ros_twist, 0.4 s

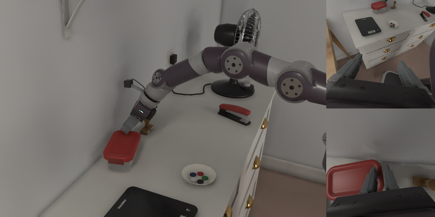R 497 -705 82, 49 -26 -83, -50 -87 -3, 22. L 325 31 226, 17 -76 -63, -98 -19 -3, 94. Camera 818 390 733, -34 -82 -45, -93 36 4

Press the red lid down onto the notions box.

right_twist: {linear: {x: 0.021, y: 0.036, z: 0.041}, angular: {x: -0.01, y: -0.01, z: 0.00}}
right_gripper: {position: 0.022}
left_twist: {linear: {x: 0.000, y: 0.000, z: 0.000}, angular: {x: 0.00, y: 0.00, z: 0.00}}
left_gripper: {position: 0.094}
